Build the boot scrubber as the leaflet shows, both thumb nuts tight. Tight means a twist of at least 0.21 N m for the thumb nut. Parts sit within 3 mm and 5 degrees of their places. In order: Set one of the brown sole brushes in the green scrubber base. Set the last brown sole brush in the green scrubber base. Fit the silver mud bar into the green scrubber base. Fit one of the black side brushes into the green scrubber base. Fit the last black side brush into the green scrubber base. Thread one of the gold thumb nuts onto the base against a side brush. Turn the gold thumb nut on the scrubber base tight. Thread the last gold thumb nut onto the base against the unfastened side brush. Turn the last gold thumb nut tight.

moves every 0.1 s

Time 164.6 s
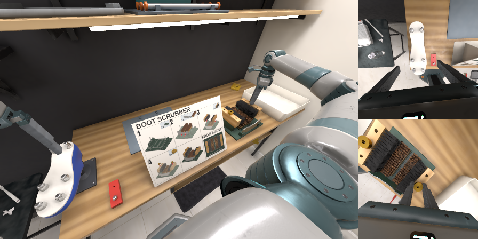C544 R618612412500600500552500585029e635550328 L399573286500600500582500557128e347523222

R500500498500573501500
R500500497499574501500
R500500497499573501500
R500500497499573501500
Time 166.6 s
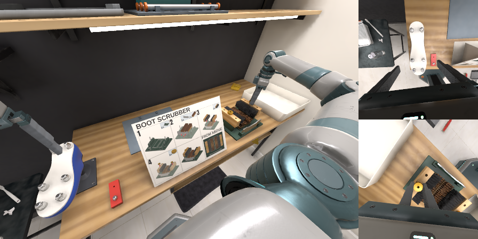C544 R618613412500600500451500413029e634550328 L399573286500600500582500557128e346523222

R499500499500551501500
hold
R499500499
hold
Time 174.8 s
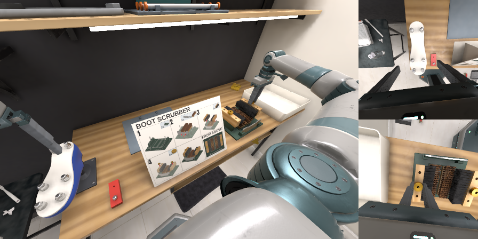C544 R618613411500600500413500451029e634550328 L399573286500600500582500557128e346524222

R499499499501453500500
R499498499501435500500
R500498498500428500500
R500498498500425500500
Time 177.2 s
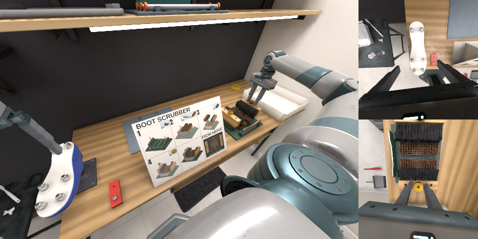C544 R618613411499600500450500587042e635550328 L399573286500600500582500557128e346523222

R500498499501422500500
R500498498501423500500
R500499498500431500460
R500499499500470500460
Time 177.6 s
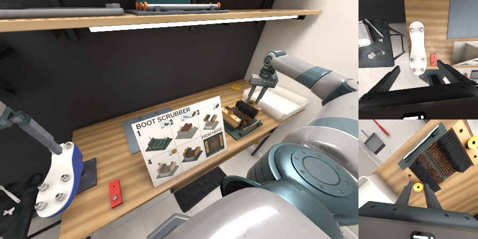C544 R618613411499600500402499521030e635550328 L399573286500600500582500557128e346524222

R500499499500515500471
R500499499500550500500
R500499499500567500500
R500499499500574500500
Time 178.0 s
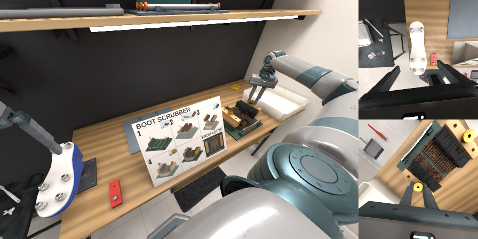C544 R618613411499600500413499549029e635550328 L399573286500600500582500557128e347524222

R500499499500576500500
R500499499500576500500
R500499499499576500500
R500499498499576500500e498504503 Le500500501
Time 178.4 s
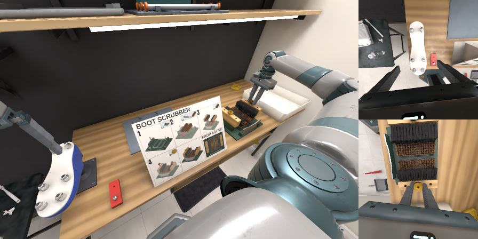C544 R618613412500600500477500597029e635549328 L399573286500600500582500557128e347524222

R500499498499576500500
R500499498499577500500
R500499498499578500500
R500499498499577500500
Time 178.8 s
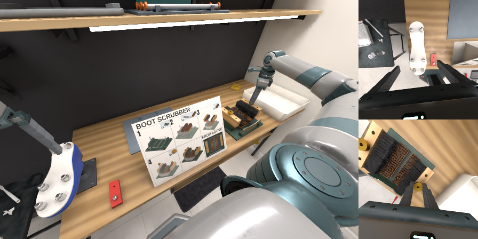C544 R618613412500600500557500583029e635550328 L399573286500600500582500557128e347523221

R500499498500577501500
R500499497500577501500
R500499497500576501500
R500499497499576501500
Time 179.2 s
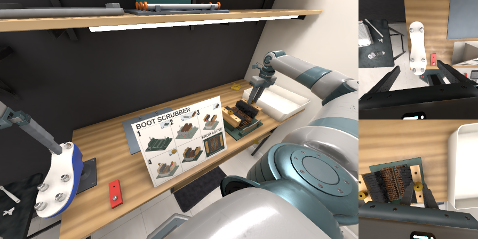C544 R618613412500600501597500523029e635550328 L399573286500600500582500557128e347523221

R500499497499576501500
R499499497499576501500
R499499497500576501500
R499499497500576501500
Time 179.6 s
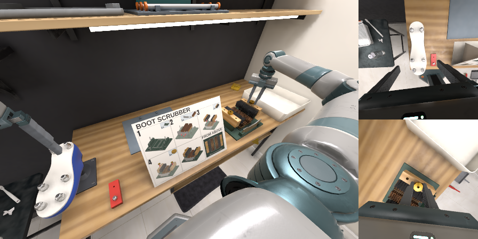C544 R618613412500600500577500436029e635549328 L399573286500600500582500557128e347523221

R499499497500577501500
R499499497500577501500e499503502 Le500501502
R499499498500576501500
R499499498500576501500
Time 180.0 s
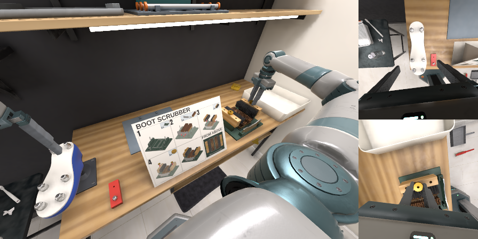C544 R618613411500600500504500400029e635550328 L399573286500600500582500557128e346523221

R499499498500576501500
R499499498500576501500
R499499498500573501500
R499499498500553501500
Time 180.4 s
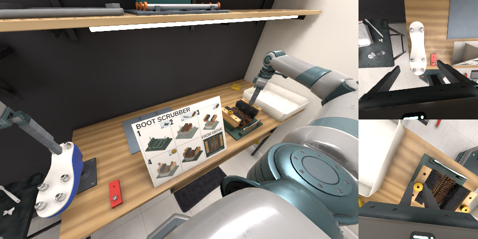C544 R618613411500600500429500429029e635550328 L399573286500600500582500557128e347523222

R499499499500531500500
hold
hold
hold
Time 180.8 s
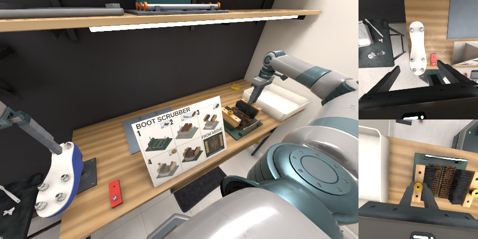C544 R618613411500600500413500450029e634550328 L399573286500600500582500557128e347524222

hold
R499499499501477500513
R499499499501454500500
R499499499501435500500
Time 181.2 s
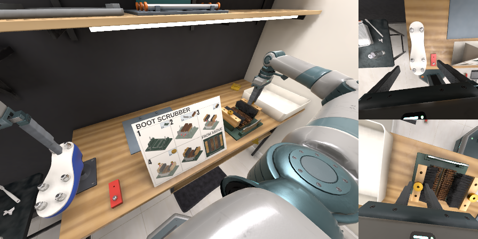C544 R617613412500600500424500436042e635550328 L399573286500600500582500557128e346523222

R500499498500428500500
R500498498500425500500
R500498498500424500500
R500498499500424500500e498503502 Le500499501
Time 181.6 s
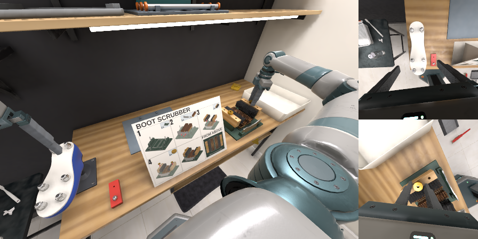C544 R618613411500600500483500402042e635549328 L399573286500600500582500557128e347523222

R500499499500424500500
R500498499500423500500
R500499499500422500500
R500499498500423500500
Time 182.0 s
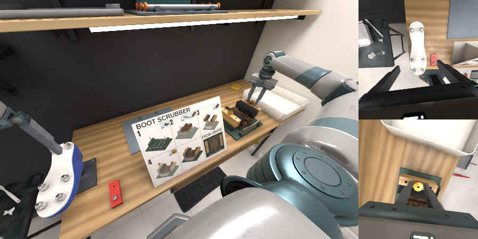C544 R618613411500600500569500428042e635550328 L399573286500600500582500557128e347523221

R500499498500424500500
R500499498501424500500
R500498499501424500500
R499498499501424500500
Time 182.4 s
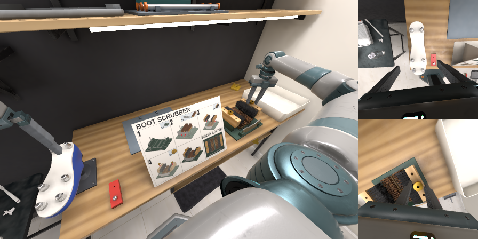C544 R618614411499600500600501492042e635550328 L399573286500600500582500557128e347523221

R499498499500424500500
R499498499500424500500
R500499499500423500500
R500499498501423500500e500502501
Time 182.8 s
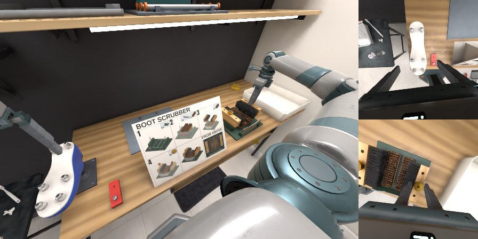C544 R618613411499600500573501568042e634549328 L399573286500600500582500557128e347523221

R500498498501424500500
R500498498501424500500
R500498499501424500500
R500499499501424500500
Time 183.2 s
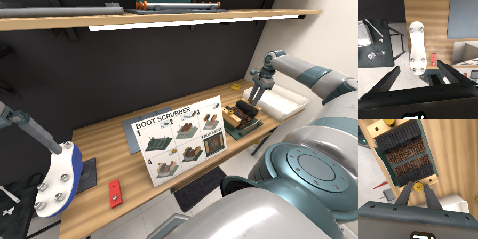C544 R618613411499600500488500599042e635549328 L399573286500600500582500557128e347523222

R500499499501424500500
R500499499501424500500
R500498498501424500500
R499498499501424500500
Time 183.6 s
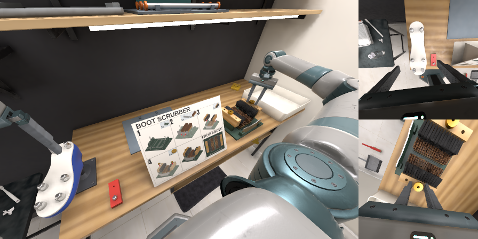C544 R618613411499600500425500566042e635549328 L399573286500600500582500557128e347523221

R499498499500431500460
R499499499500470500460
R500499499500515500490e499504502 Le499500501
R500499499500550500490
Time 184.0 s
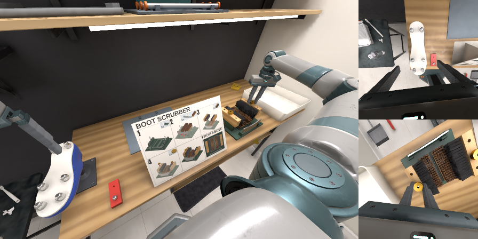C544 R618613411499600500401499512029e635549328 L399573286500600500582500557128e347523222

R500499499500569500490
R500499499500578500500
R500499499500578500500
R500499499499577500500
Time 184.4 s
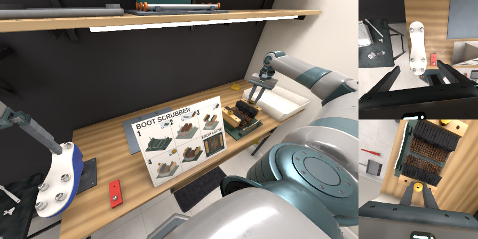C544 R618613411499600500432499573029e635550328 L399573286500600500582500557128e347523222

R500499498499577500500
R500499498499577500500
R500499498499576500500
R500499498499576500500
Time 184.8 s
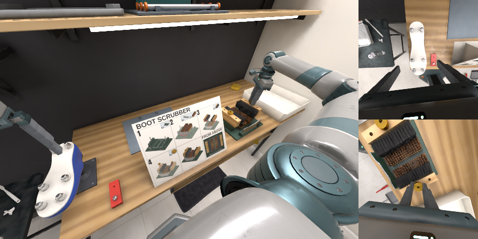C544 R618613412500600501519499598029e635550328 L399573286500600500582500557128e347523222

R500499498499576500500
R500499498499576501500
R500499498499576501500
R500499498499577501500e499502502
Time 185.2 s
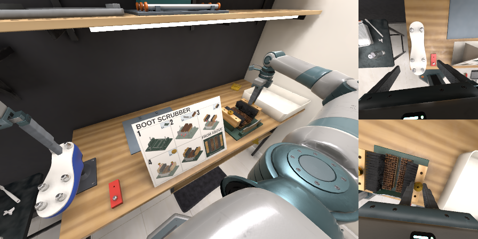C544 R618613412500600501585500553029e635549328 L399573286500600500582500557128e347523221

R500499498500577501500
R500499497500577501500
R499499497500576501500
R499499497500576501500
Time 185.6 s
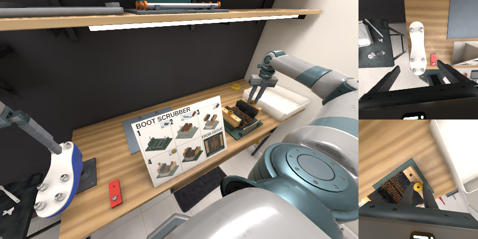C544 R618613412500600500598500482029e635549328 L399573286500600500582500557128e347523221

R499499497500576501500
R499499497500576501500
R499499498500576501500
R499499498500576501500
